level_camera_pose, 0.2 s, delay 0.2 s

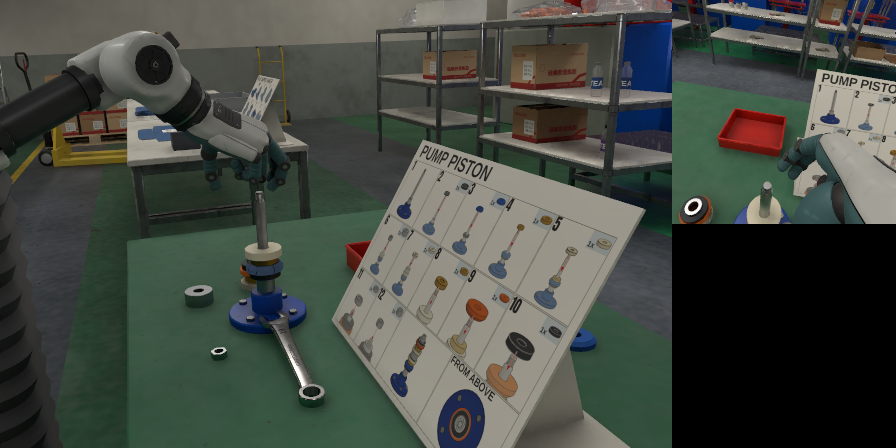R -136 186 854, -6 88 47, 99 0 13, 63, tips 15 8 125, 24 86 125, 7 85 125, -10 40 66, -22 39 60. Base. Camera 1209, -1 29 96, 100 4 0
R466547464494588547599500513063t500500500i500500500m500500500r500500500l500500500 B500500500

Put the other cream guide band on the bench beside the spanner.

R470555458501587550600500498063t500499500r500500499l501500499
